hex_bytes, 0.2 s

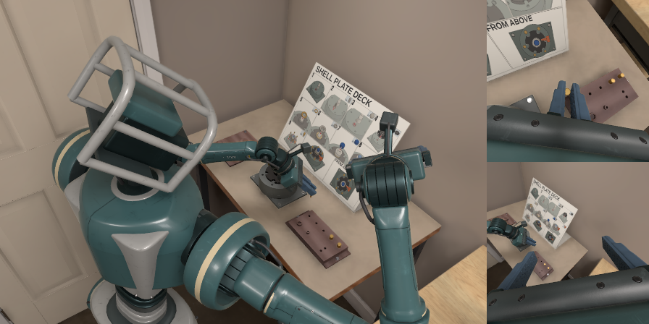R 272 533 581, 33 49 81, 91 -38 -14, 110. L 206 935 878, 69 72 -8, -11 0 -99, 10. Base. Camera 1037, 0 68 73, 100 1 0

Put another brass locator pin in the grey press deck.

80080080080080080000078A5F372282D8047CDFFF800800800
